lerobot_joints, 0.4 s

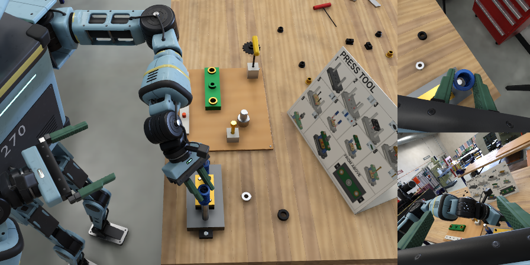R joints 61 31 -16 137 -114 68 37, 410 -87 455, 56 83 -9, 77 -55 -33, 110. L joints 106 23 -100 93 62 -59 -120, 590 34 191, 57 -22 -79, -35 -94 0, 31. Torso joints 502. Base. Camera 771 -382 1102, -24 52 -82, 93 38 -3
{"right_j1.pos": 61.3, "right_j2.pos": 30.8, "right_j3.pos": -15.5, "right_j4.pos": 136.6, "right_j5.pos": -114.3, "right_j6.pos": 68.3, "right_j7.pos": 36.5, "right_grip.pos": 100, "left_j1.pos": 106.2, "left_j2.pos": 22.8, "left_j3.pos": -99.8, "left_j4.pos": 92.9, "left_j5.pos": 61.5, "left_j6.pos": -59.2, "left_j7.pos": -119.9, "left_grip.pos": 28, "t1.pos": 502.0, "forward.pos": 0.0, "left.pos": 0.0, "turn_left.pos": 0.0}

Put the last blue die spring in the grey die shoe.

{"right_j1.pos": 61.3, "right_j2.pos": 30.8, "right_j3.pos": -15.5, "right_j4.pos": 136.6, "right_j5.pos": -114.3, "right_j6.pos": 68.3, "right_j7.pos": 36.5, "right_grip.pos": 100, "left_j1.pos": 103.5, "left_j2.pos": 22.7, "left_j3.pos": -100.9, "left_j4.pos": 92.3, "left_j5.pos": 58.4, "left_j6.pos": -57.5, "left_j7.pos": -118.8, "left_grip.pos": 0, "t1.pos": 502.0, "forward.pos": 0.0, "left.pos": 0.2, "turn_left.pos": 0.0}
